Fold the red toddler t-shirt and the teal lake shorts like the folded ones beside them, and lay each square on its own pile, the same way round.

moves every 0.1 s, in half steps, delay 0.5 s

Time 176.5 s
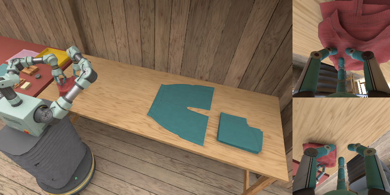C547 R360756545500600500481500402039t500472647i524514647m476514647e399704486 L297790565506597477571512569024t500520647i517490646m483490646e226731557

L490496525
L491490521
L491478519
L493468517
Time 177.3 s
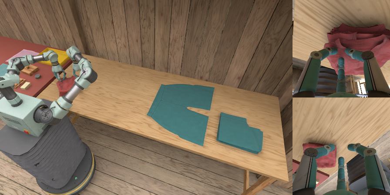C547 R360756545500600500481500402039t500472647i524514647m476514647e399704486 L293790577506597477571512569024t500520647i517490646m483490646e227730557

L498482502
hold
hold
hold
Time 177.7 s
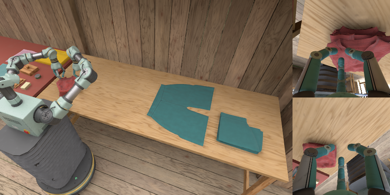C547 R360756545500600500481500402039t500472647i524514647m476514647e399704486 L292784580506597477571512569024t500520647i517490646m483490646e228726556

L495498493500492498500t500505500i505497500m496497500
L492498489500484498500
L484500486501474496500
L482502483503468496500m498499500
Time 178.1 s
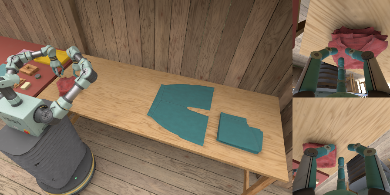C547 R360756545500600500481500402039t500472647i524514647m476514647e399704486 L291780581506597477571512569024t500520647i517490646m483490646e228724556

L478506483503462496500
L482508483501462496500
L484510486501460496500
L488510486501462496500
L490512488503462496500
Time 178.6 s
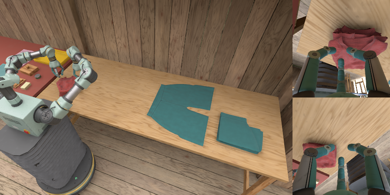C547 R360756545500600500481500402039t500472647i524514647m476514647e399704486 L290781580509597478565511575033t500525647i521488646m479488646e225725556

L492512489503462496500
L493514491501466496500
L497514493501474496500
L499518496501480496500
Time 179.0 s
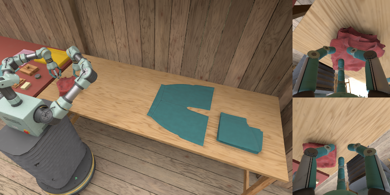C547 R360756545500600500481500402039t500472647i524514647m476514647e399704486 L287782577517597482545509589034t500525647i522488646m479487646e215729554

L501520496500484498500
L501526496500486498500
L500526498500488498500
L500524498500490498500
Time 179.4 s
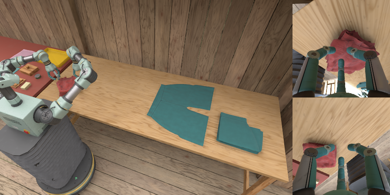C547 R360756545500600500481500402039t500472647i524514647m476514647e399704486 L285785576523597488523507597034t500525647i522488646m479487646e208733553

L501516496500492500500
L501508496
hold
hold
